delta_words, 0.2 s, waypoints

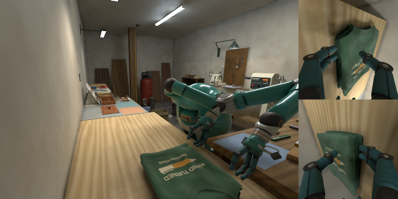R 234 379 701, -62 74 -25, 69 67 27, 54, tips 0 -36 145, 12 34 147, -12 35 147. L 330 378 470, -62 74 -25, -69 -67 -27, 53, tips 0 36 146, 12 -35 147, -12 -35 146. Base. Camera 474, 0 21 98, 100 0 0

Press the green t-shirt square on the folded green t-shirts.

R right 5 up 30 tipaway 2 tipright 5 open 1t500500500i500500500m500502500 L right 5 up 30 tipaway 2 tipright 5 close 1t500500500i500500500m500500500 B500501500
